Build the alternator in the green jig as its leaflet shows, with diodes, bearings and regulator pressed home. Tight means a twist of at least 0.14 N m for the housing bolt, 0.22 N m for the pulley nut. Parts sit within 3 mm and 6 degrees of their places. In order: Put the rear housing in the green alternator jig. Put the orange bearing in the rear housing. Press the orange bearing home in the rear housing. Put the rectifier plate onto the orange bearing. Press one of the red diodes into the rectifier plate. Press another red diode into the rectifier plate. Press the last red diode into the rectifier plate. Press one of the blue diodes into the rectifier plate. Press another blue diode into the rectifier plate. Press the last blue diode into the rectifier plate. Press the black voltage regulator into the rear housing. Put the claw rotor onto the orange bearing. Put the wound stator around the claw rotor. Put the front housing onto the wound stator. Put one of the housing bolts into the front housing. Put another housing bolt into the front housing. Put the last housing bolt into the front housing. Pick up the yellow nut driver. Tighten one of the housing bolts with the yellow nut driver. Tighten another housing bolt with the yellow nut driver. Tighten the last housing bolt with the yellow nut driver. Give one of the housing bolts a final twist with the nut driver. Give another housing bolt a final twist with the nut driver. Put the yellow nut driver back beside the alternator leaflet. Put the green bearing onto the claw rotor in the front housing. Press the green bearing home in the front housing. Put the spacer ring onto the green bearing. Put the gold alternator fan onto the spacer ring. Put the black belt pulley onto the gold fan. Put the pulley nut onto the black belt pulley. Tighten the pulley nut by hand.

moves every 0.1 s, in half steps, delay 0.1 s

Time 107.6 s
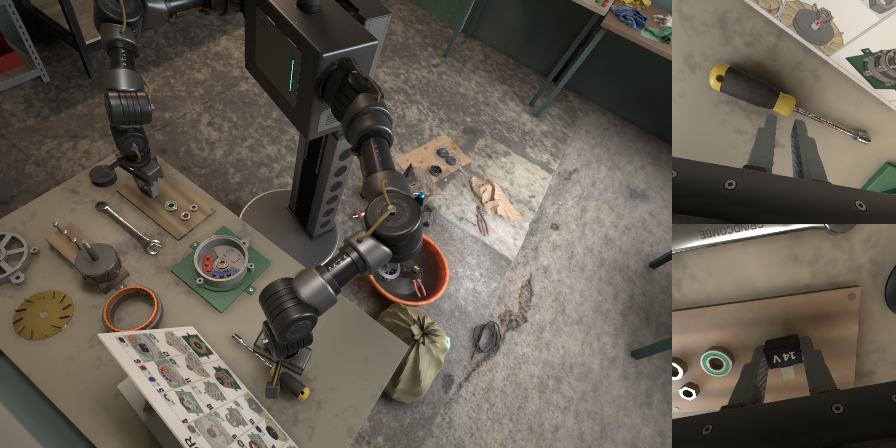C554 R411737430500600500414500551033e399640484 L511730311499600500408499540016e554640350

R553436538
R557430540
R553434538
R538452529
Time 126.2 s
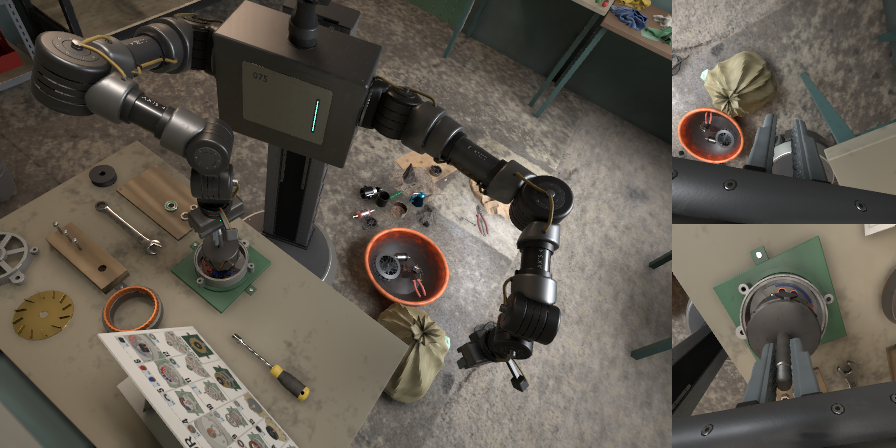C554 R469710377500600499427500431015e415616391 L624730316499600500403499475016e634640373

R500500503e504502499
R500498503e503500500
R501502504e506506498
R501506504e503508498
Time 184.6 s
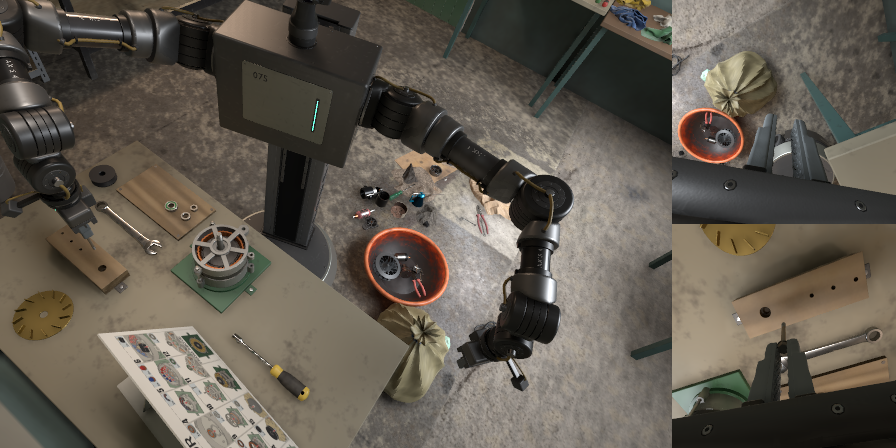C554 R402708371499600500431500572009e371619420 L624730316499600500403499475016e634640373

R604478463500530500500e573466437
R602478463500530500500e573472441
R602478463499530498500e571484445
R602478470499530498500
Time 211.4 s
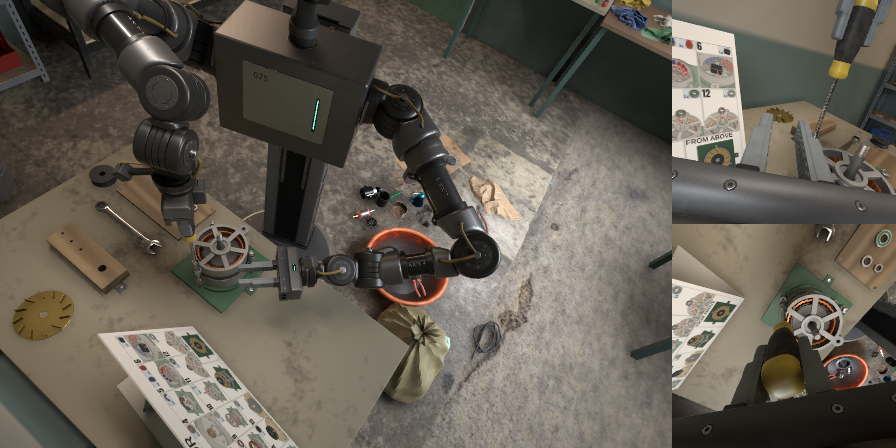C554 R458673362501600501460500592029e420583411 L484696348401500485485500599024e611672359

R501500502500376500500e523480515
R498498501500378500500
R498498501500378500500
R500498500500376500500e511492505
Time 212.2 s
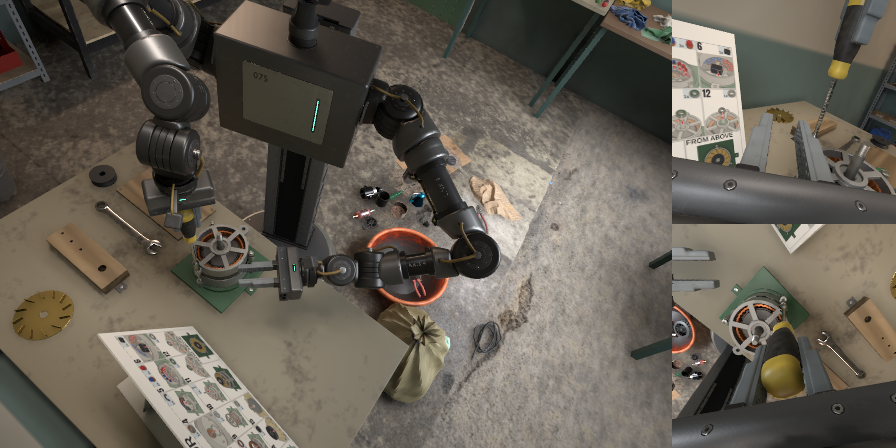C554 R458673361499600500425499434029e425579414 L484697348401500485485500599024e611672359

R500500500500376500500e494502499
R499498498500376500500
R500500500500376500500e498498501
R501498502500376500500e494502499
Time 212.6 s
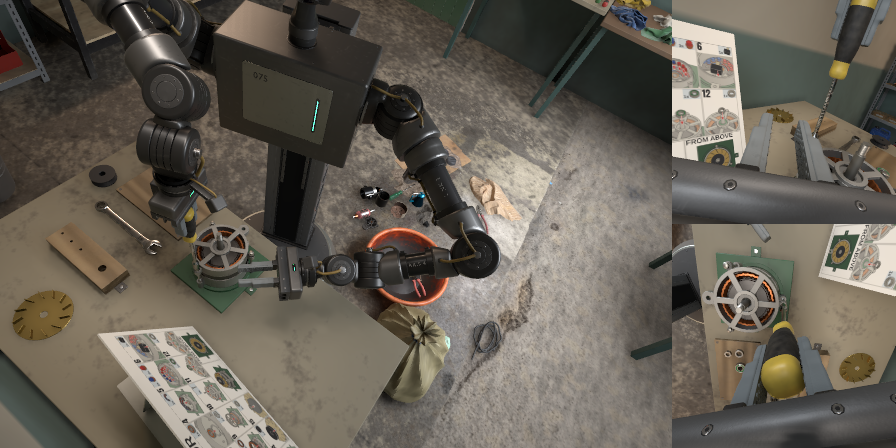C554 R458673361499600500492500400029e425578414 L484696348401500485485500599024e611672359

R500500500500376500500e497502500
R500500500500384500500
R500500500500426500500
R500502500
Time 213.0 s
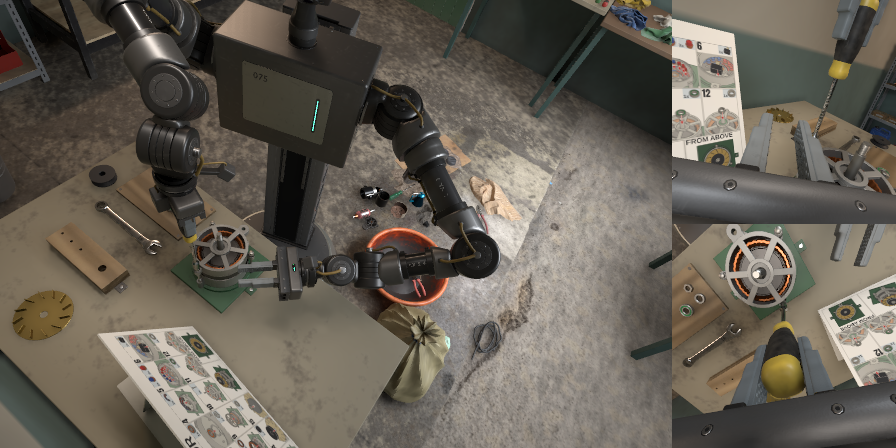C554 R458673361500600499571500429029e425578415 L484697348401500485485500599024e611672359

R500504500500494500500
R500506500
R500508500
R500508500
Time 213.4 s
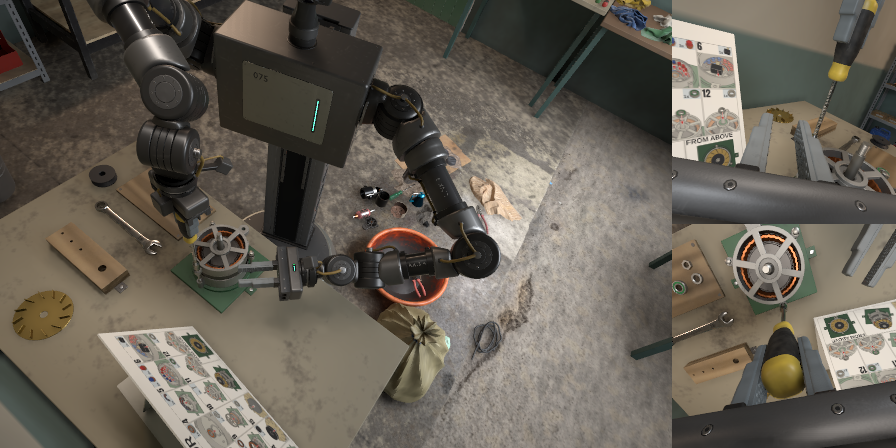C554 R458674361500600499573500431029e425578414 L484696348401500485485500599024e611672359

hold
hold
hold
R498498501500548500500
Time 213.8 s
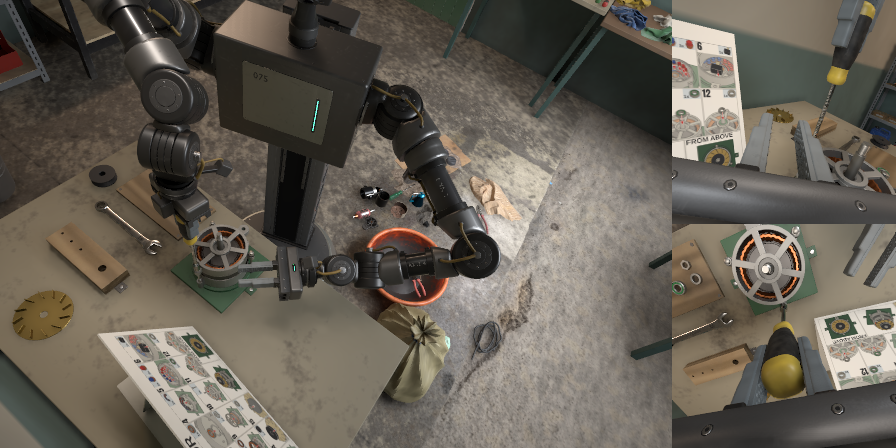C554 R458675361500600499572500431029e425579414 L484696348401500485485500599024e611672359

R498500501500598500500
R498500501500622500500
R500500500500624500500
R500500500500624500500
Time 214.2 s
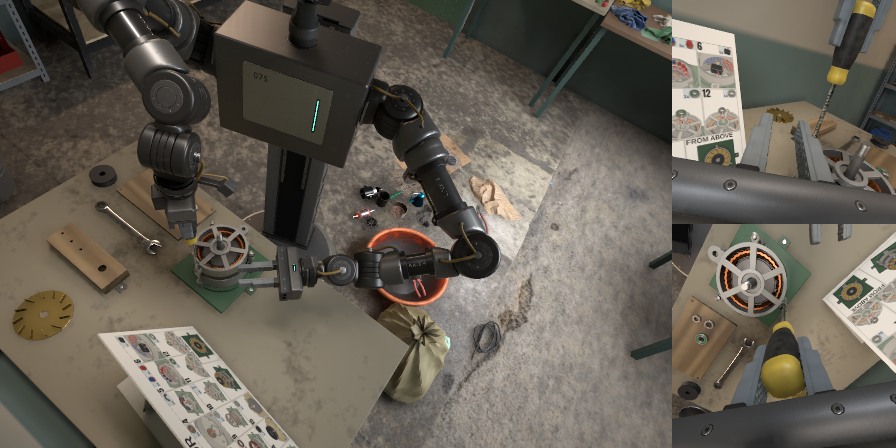C554 R458675361499600500503500400029e422582411 L484697348401500485485500599024e611672359

R498500501500622500500
R498500501498622501500e485516489
R498500501498624501500
R500500500498624501500
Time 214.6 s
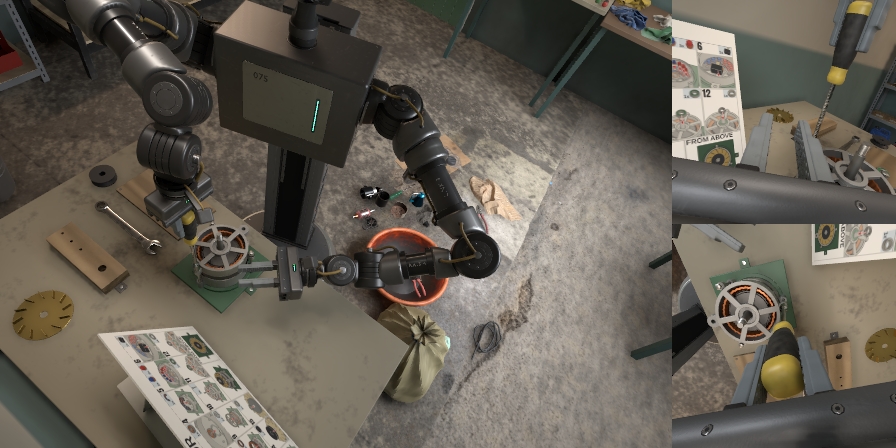C554 R458675362499600501425500434029e418586408 L484696348401500485485500599024e611672359

R500500500500624500500
R500500500500624500500e487518489
R500500500498624501500
R500500500498624501500e491516492
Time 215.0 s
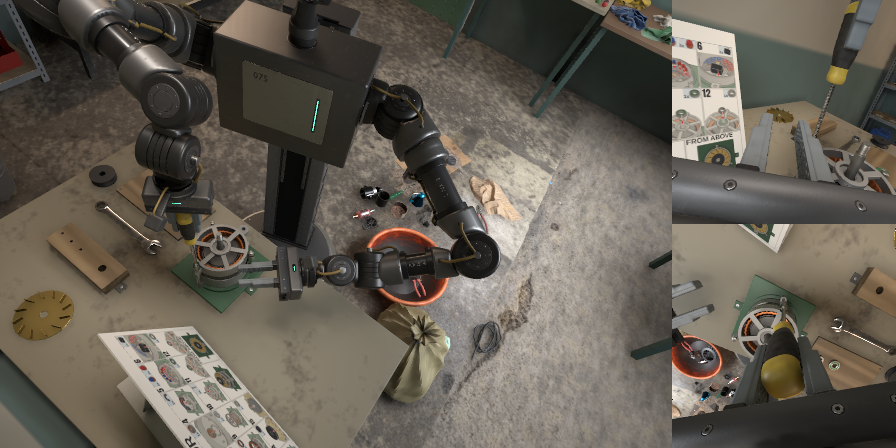C554 R458675362500600501401500517029e415591405 L484697348401500485485500599024e611672359

R500500500500622500500e496504498
R500500500500624500500
R500500500498624501500e501498502
R500500500500622500500e500498503
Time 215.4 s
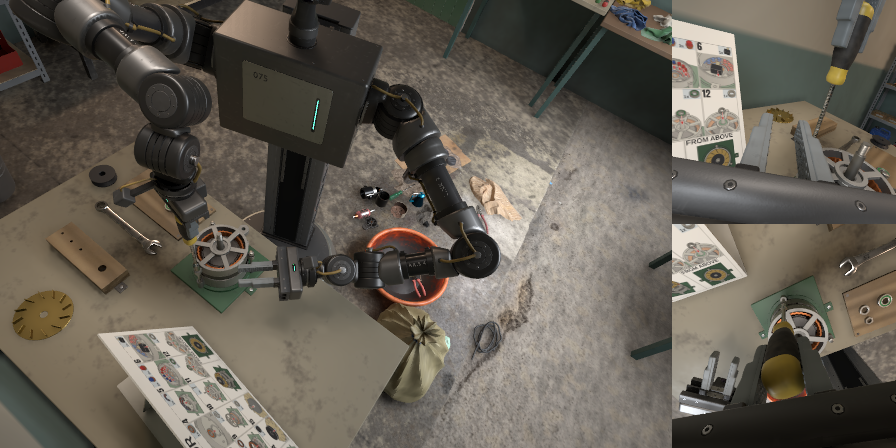C554 R458675362501600501450500586029e414592405 L484697348401500485485500599024e611672359

R500500500500624500500e501496502
R500500500501624502500e500500500
R500500500501624502500e499502498
R498500501500622500500e501498502
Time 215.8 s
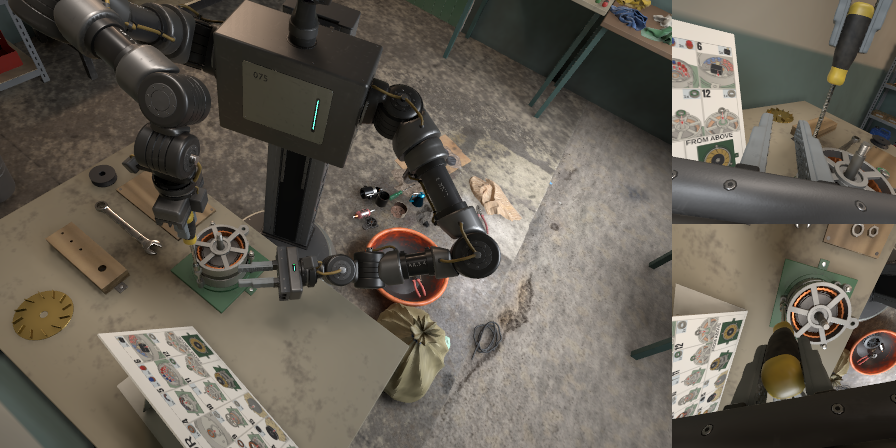C554 R458675361501600500545500589029e414592405 L484696348401500485485500599024e611672359

R498500501500624500500
R498500501500626500500e501498502
R500500500500616500500
R500500500500574500500e503498500
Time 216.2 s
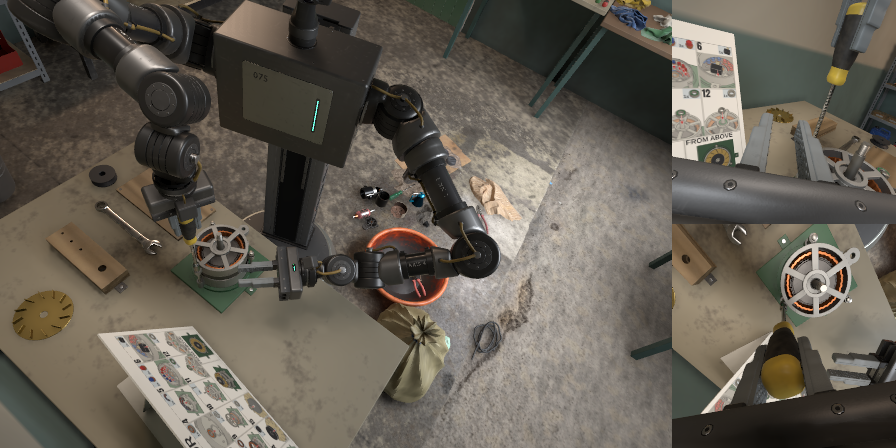C554 R458675361501600499594500533029e413592405 L484696348401500485485500599024e611672359

hold
R500498500500504500500
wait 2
R498494501
R498490501
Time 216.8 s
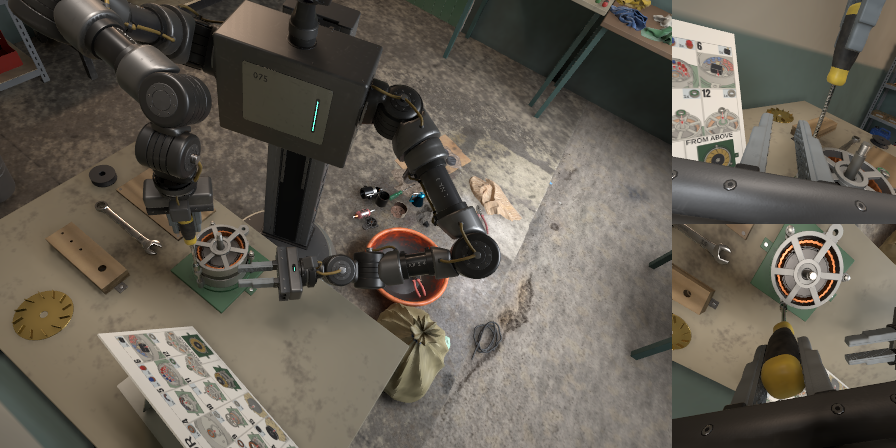C554 R458675361501600499598500521029e414592405 L484697348401500485485500599024e611672359

R500488500
R500490500500494500500
R500492500500452500500
R500496500500406500500
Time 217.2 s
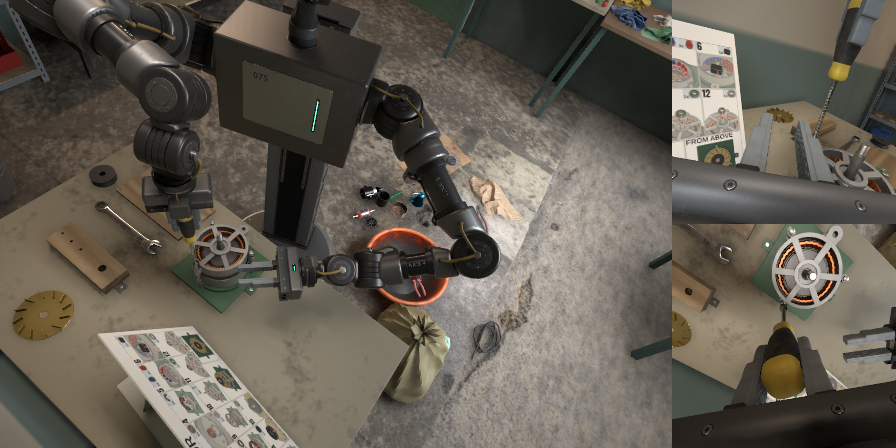C554 R458673361501600499594500534029e414591406 L484696348401500485485500599024e611672359

R501498502500382500500e514478512
R501498502500378500500
R501498502498378501500
R501500502498378501500e517480513
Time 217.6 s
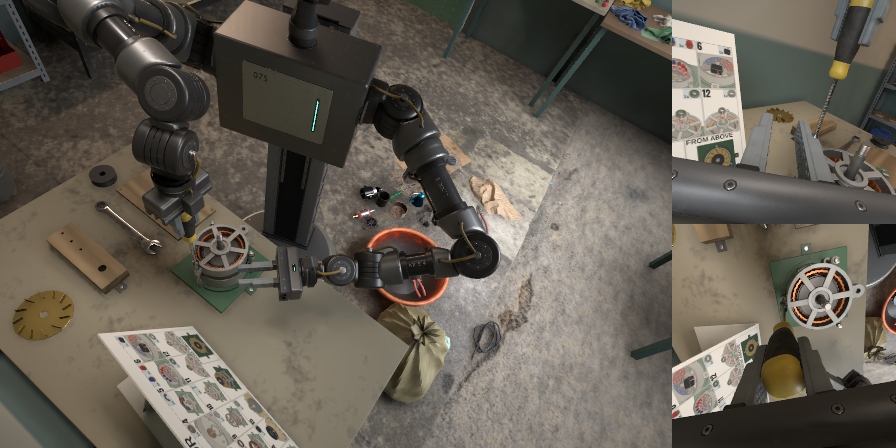C554 R458673361501600500536500593029e416587408 L484696348401500485485500599024e611672359

R498500501500376500500
R498498501500376500500
R498498501500376500500e523478515
R500498500498376501500
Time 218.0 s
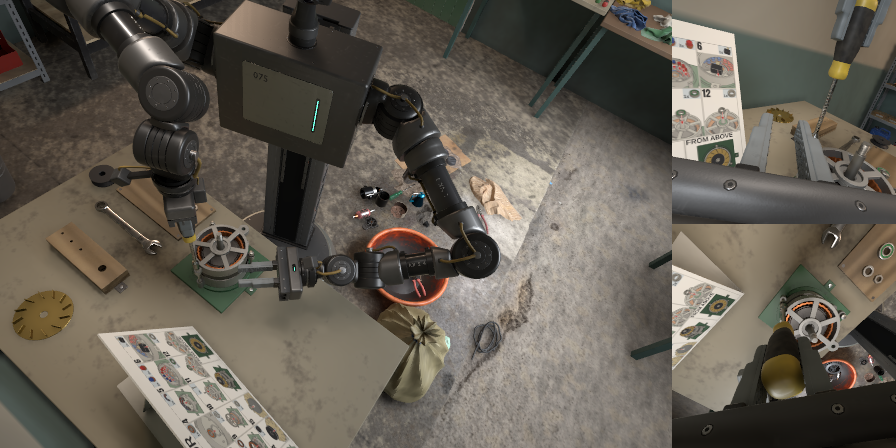C554 R458673361501600501451500587029e420582411 L484697348401500485485500599024e611672359

R501498502498376501500
R500498500500376500500
R497498500500378500500e514490505
R498500501500376500500e506496501
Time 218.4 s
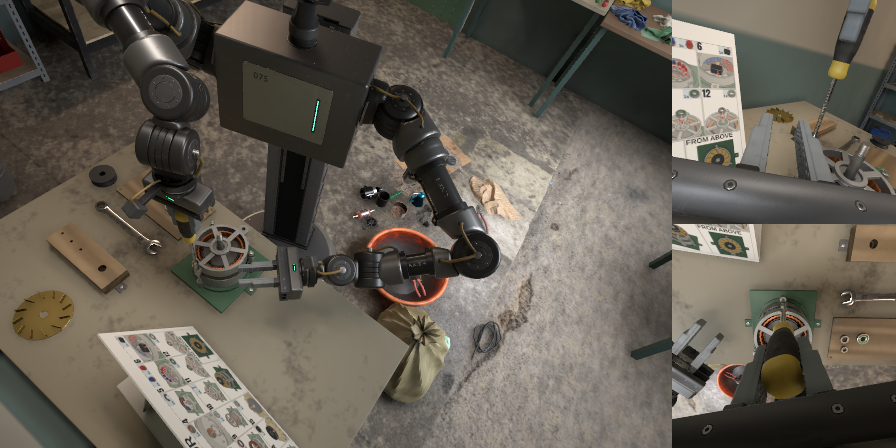C554 R458673361500600501401499516029e424579413 L484696348401500485485500599024e611672359

R500500500500378500500e503498500
R500500500500376500500e499502498
R500498500500376500500
R500498500500376500500e498500501
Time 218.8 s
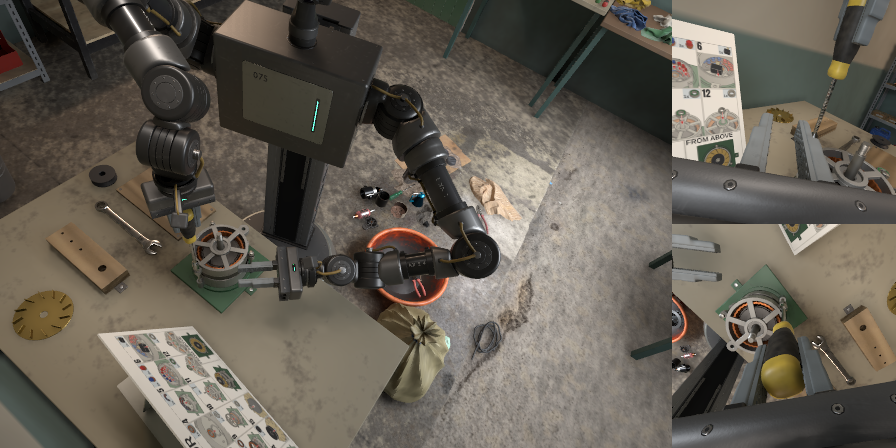C554 R458673361499600500425499434029e425579413 L484697348401500485485500599024e611672359

R500498500500378500500
R498500501500378500500e497500500
R498500501500376500500e497500500
R500498500500376500500e497502500
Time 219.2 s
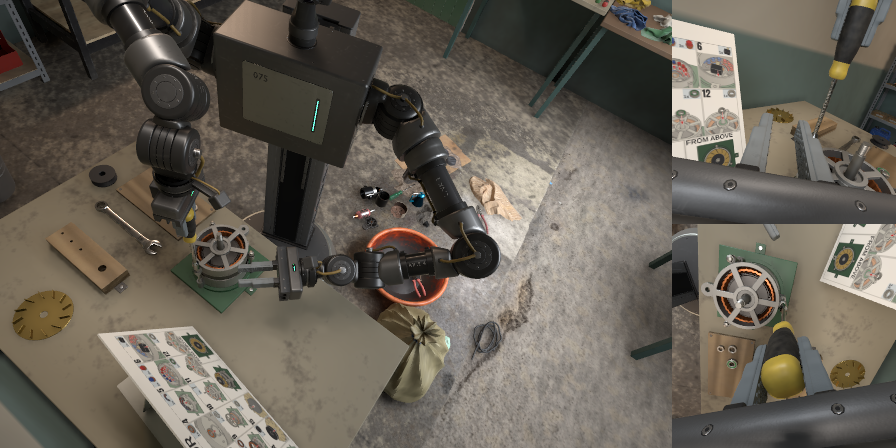C554 R458673361499600499503499400029e424579413 L484696348401500485485500599024e611672359

R500498500500376500500e497502500
R500498500500384500500
R501502502500424500500e502500499
R501504502
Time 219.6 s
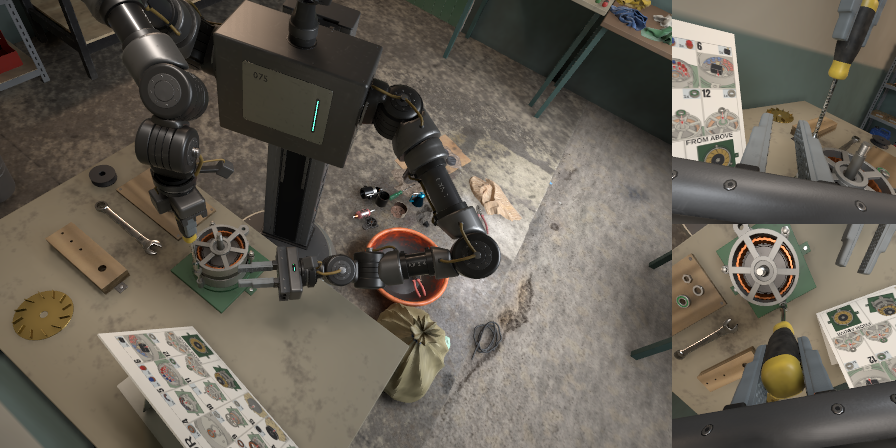C554 R458673361500600499572499430029e424578414 L484696348401500485485500599024e611672359

R500506500500494500500
R500506500
R500506500
R500506500
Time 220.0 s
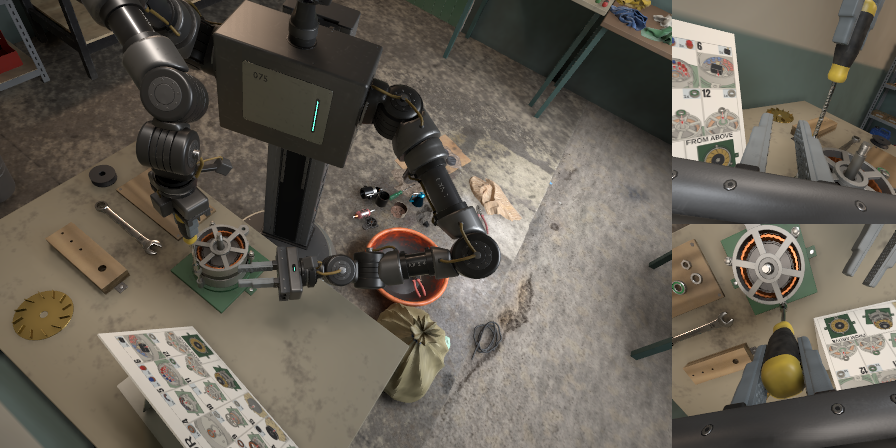C554 R458674361500600499573500431029e424579413 L484697348401500485485500599024e611672359

R500504500
hold
hold
hold
R500500500500548500500
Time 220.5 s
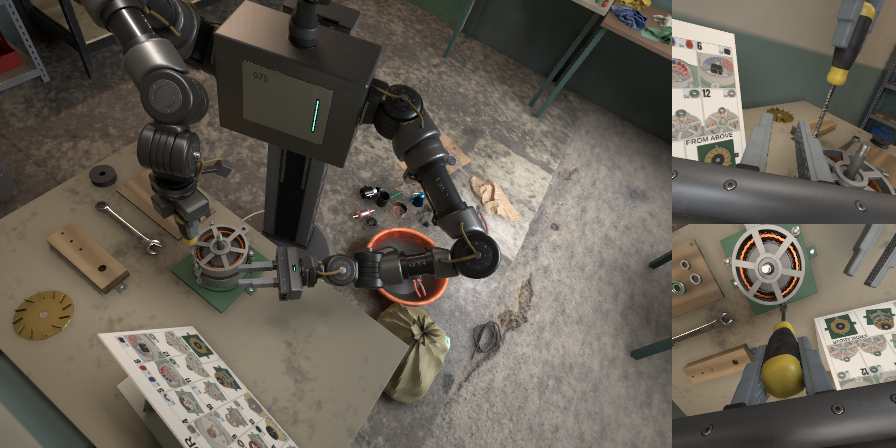C554 R458675361500600499572500431029e424580413 L484697348401500485485500599024e611672359

R498500501500598500500
R498500501500622500500
R498500501500624500500
R498500501500624500500 L498500501
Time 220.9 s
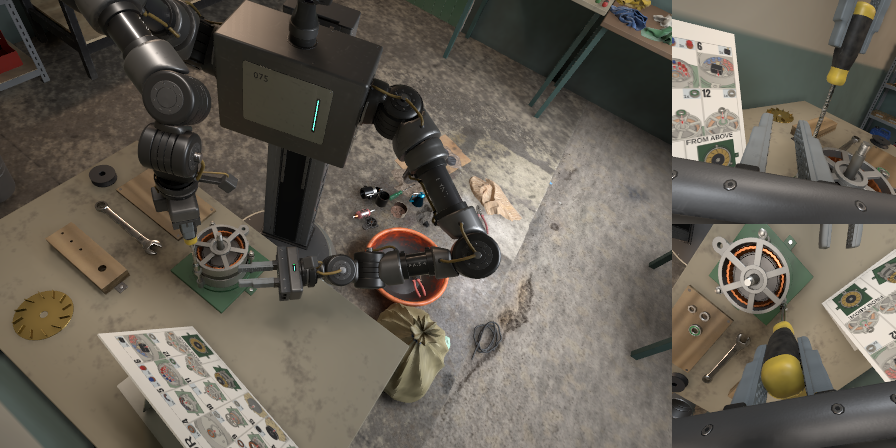C554 R458675361499600500515500401029e421583410 L484697348401500485485500599024e611672359

R498500501500624500500
R500500500498624501500e489516488
R500500500498624501500
R500500500498622501500
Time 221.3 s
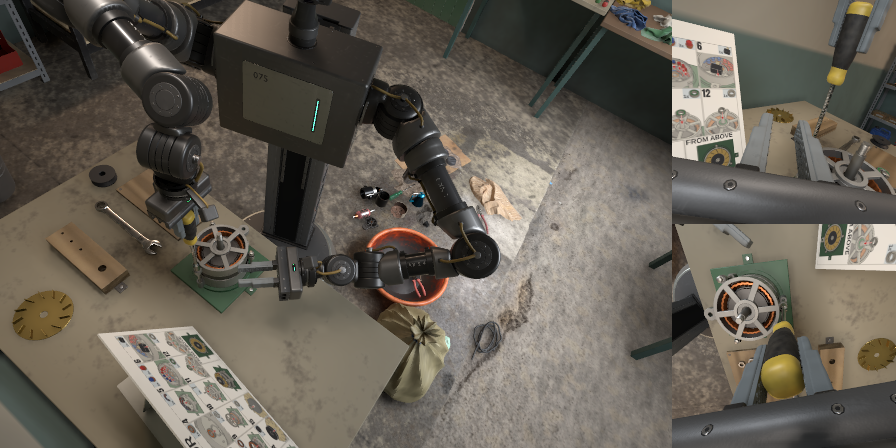C554 R458675362499600501432500426029e418587407 L484696348401500485485500599024e611672359

R500500500500624500500
R498500501500626500500e488518491
R498500501498624501500
R500500500498624501500e499502498
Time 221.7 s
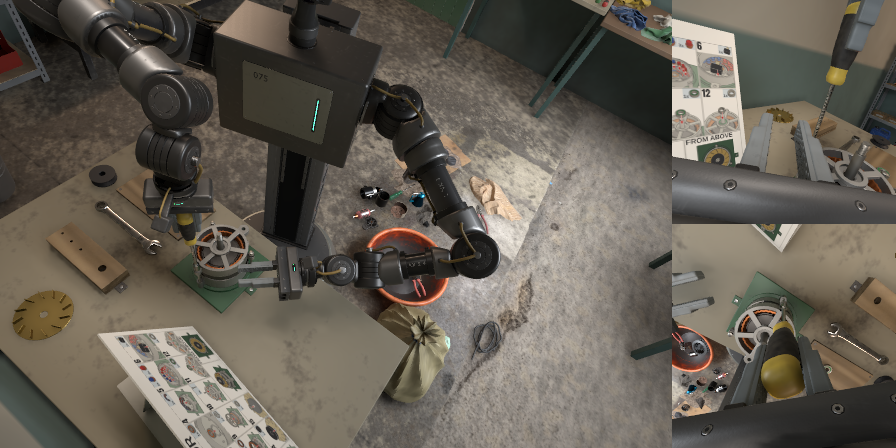C554 R458675362500600501400500505029e414592405 L484697348401500485485500599024e611672359

R500500500500624500500
R500500500501622502500e504496502
R499500498501624502500
R500500500501622502500e502496503
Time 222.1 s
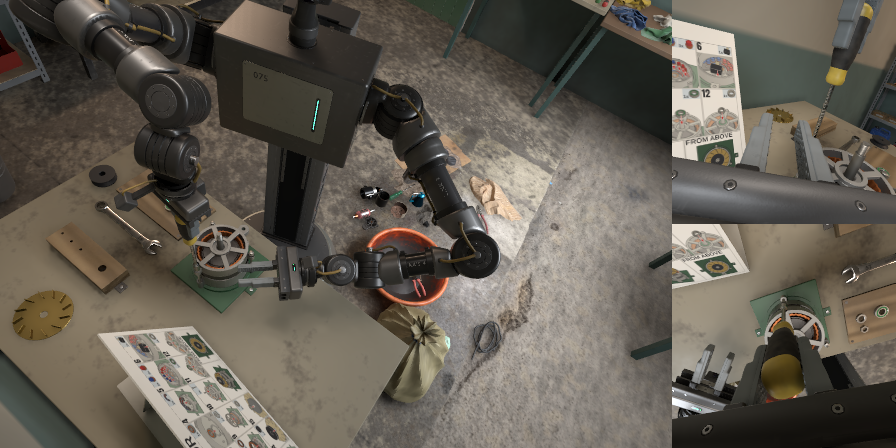C554 R458675361501600501441500581029e414592405 L484697348401500485485500599024e611672359

R500500500500624503500e501496502
R498500501498624501500
R498500501500624500500e500500500
R497500500500624500500
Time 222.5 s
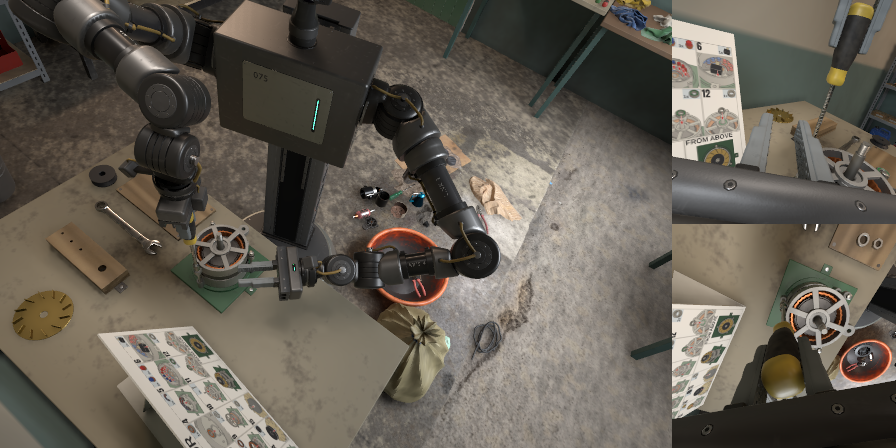C554 R458675361501600500525500597029e413593405 L484696348401500485485500599024e611672359

R500498500501624502500e507494502
R500498500501624502500e504496499
R500498500501616502500
R498498501500574500500
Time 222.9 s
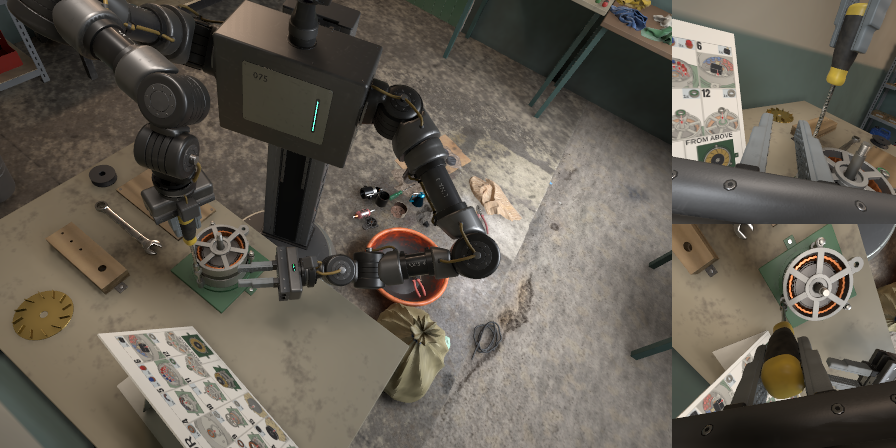C554 R458675361501600499591500542029e413593404 L484696348401500485485500599024e611672359

R498500501500530500500
hold
hold
hold
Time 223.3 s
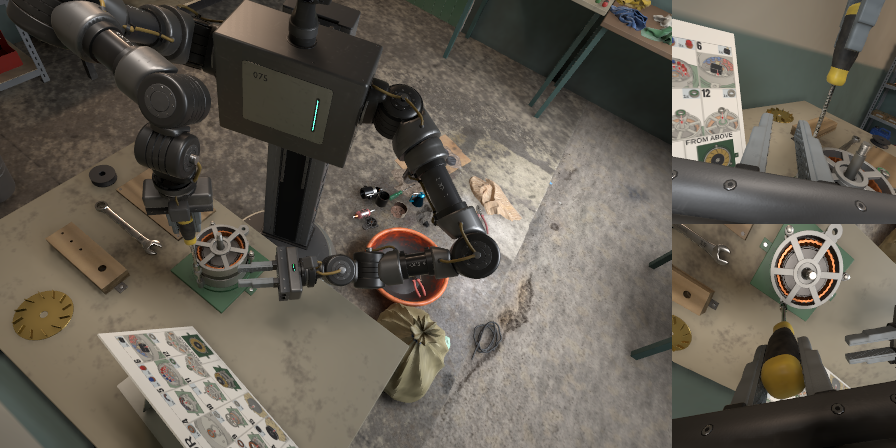C554 R458675361501600499598499520029e413594404 L484697348401500485485500599024e611672359

hold
hold
R498500501
hold
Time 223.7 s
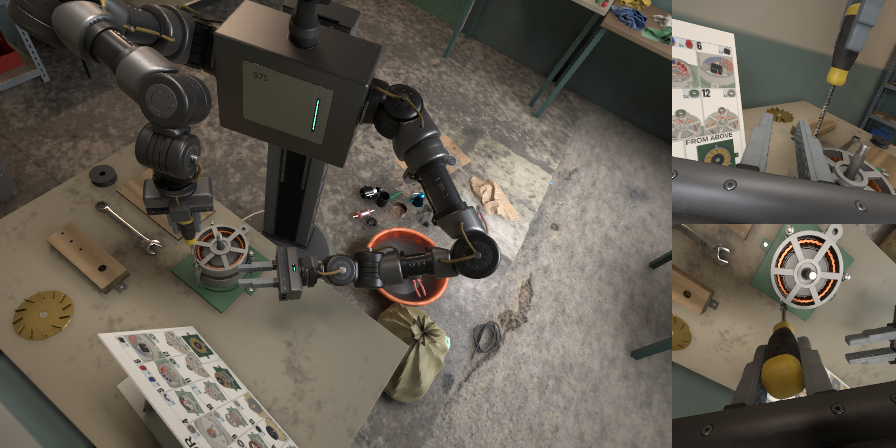C554 R458675361501600499598500520029e413594404 L484697348401500485485500599024e611672359

hold
R498496501
R498492501
R498488501
R500488500501492502500
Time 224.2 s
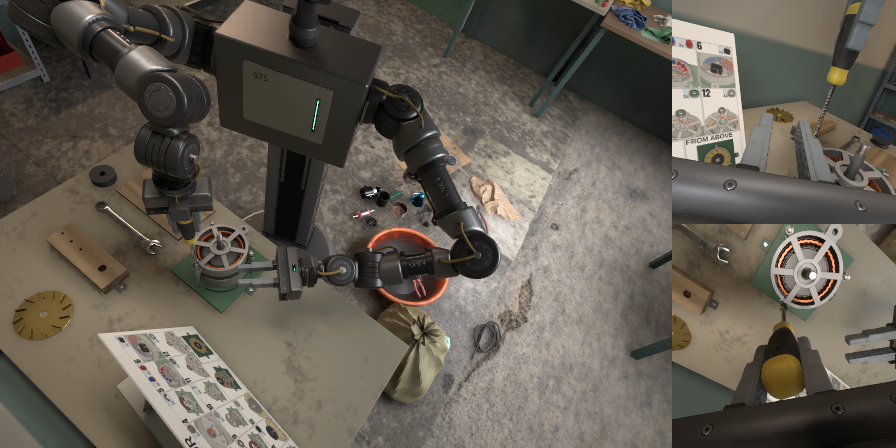C554 R458674361501600499598499521029e412593404 L484697348401500485485500599024e611672359

R501492502500450500500e510484510
R501496502500406500500e511480515
R501498502498382501500
R500498500500376500500
